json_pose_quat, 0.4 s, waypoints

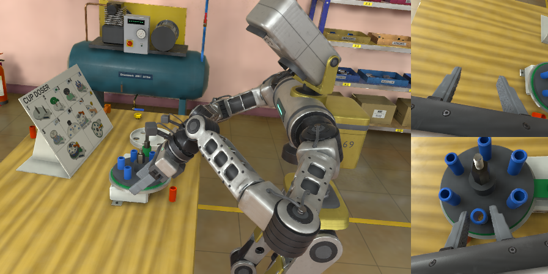R 457 -55 107, 57 15 -81, 25 -97 -1, 35. L 479 260 241, 67 -6 -74, -8 -100 0, 60. Base. Camera 363 1054 761, -4 -90 -44, -100 0 9
{"right": {"position": [0.457, -0.055, 0.107], "rotation": [0.041, -0.944, -0.117, -0.307], "gripper": 0.035}, "left": {"position": [0.479, 0.260, 0.241], "rotation": [0.015, 0.933, -0.040, 0.358], "gripper": 0.060}, "base": [0.000, 0.000, 0.000]}

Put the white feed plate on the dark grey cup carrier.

{"right": {"position": [0.461, -0.073, 0.152], "rotation": [0.039, -0.944, -0.113, -0.306]}}
